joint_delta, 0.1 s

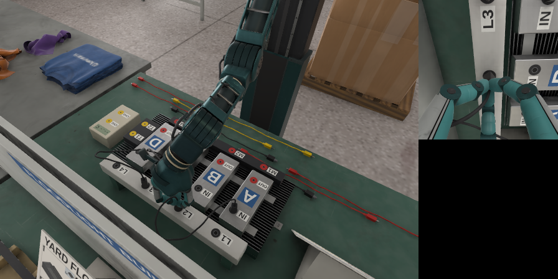R joints -12 43 53 -28 -68 -133, 653 71 167, 0 1 -100, -85 52 0, 0, tips 0 -6 152, 7 4 151, -8 5 152. Torso joints 810. Base. Camera 890 317 769, -56 -37 -74, -57 82 3

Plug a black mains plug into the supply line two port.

R500497513501489493540t500528479i465480467m536479466 B500500500
